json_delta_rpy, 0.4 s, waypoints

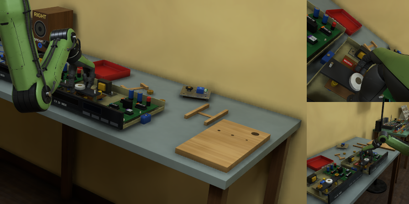R 429 -243 55, 0 0 -100, 95 -33 0, 58, tips 15 10 124, 24 83 125, 7 83 125, -10 40 66. Base. Camera -1130 -915 682, 90 23 -37, 28 -96 8

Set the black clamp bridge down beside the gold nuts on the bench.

{"arm": {"position": {"x": 0.5, "y": -0.3, "z": -0.3}, "grip": 0.38, "thumb": {"thumb_x": 0.0, "thumb_y": 12.0, "thumb_z": 0.0}, "index": {"index_x": 0.0, "index_y": -12.0, "index_z": 0.0}, "middle": {"middle_x": 0.0, "middle_y": -12.0, "middle_z": 0.0}, "ring": {"ring_x": 0.0, "ring_y": 0.0, "ring_z": 0.1}}, "base": {"forward": -0.1, "left": 0.0, "turn_left": 0.0}}
